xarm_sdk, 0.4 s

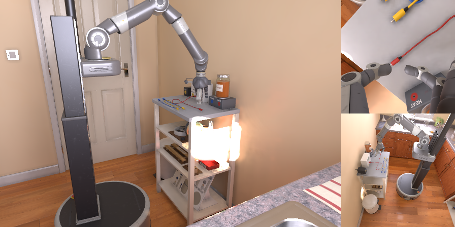R 654 -52 909, 2 3 -100, 55 84 4, 27, tips 0 -26 158, 30 123 158, 0 24 160, -30 125 157. Base. Camera -11 -1358 1292, 32 90 -30, 94 -34 -1
arm.set_servo_cartesian([653.5, -51.7, 908.8, 177.6, 0.0, 146.8])
arm.set_gripper_position(149)
arm.move_thumb(0.0, -26.0, 158.2)
arm.move_index(30.3, 123.3, 158.3)
arm.move_middle(0.0, 23.9, 159.9)
arm.move_ring(-30.3, 124.8, 156.8)
base.move(0.0, 0.0, 0.0)

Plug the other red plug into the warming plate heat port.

arm.set_servo_cartesian([654.2, -42.0, 869.2, 177.6, -0.1, 147.6])
arm.set_gripper_position(168)
arm.move_thumb(0.0, -28.0, 158.1)
arm.move_index(30.3, 126.0, 155.7)
arm.move_middle(0.0, 25.1, 159.9)
arm.move_ring(-30.3, 124.5, 157.1)
